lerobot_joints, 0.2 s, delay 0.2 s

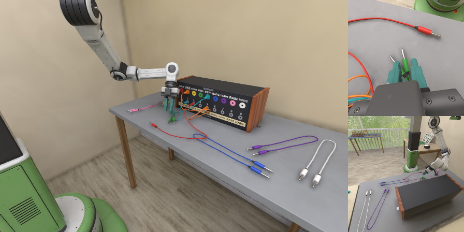R joints -43 40 95 96 -64 -97 102, 606 -188 917, -39 -16 -91, -38 92 0, 22. Torso joints 600. Base. Camera 4 -770 1289, 67 60 -45, 66 -75 -3
{"j1.pos": -43.3, "j2.pos": 39.9, "j3.pos": 94.5, "j4.pos": 95.6, "j5.pos": -64.3, "j6.pos": -97.0, "j7.pos": 102.0, "grip.pos": 24, "t1.pos": 599.7, "forward.pos": 0.0, "left.pos": 0.0, "turn_left.pos": 0.0}

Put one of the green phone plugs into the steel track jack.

{"j1.pos": -44.2, "j2.pos": 37.3, "j3.pos": 94.4, "j4.pos": 96.1, "j5.pos": -61.0, "j6.pos": -94.8, "j7.pos": 95.0, "grip.pos": 24, "t1.pos": 599.7, "forward.pos": 0.0, "left.pos": 0.0, "turn_left.pos": 0.0}
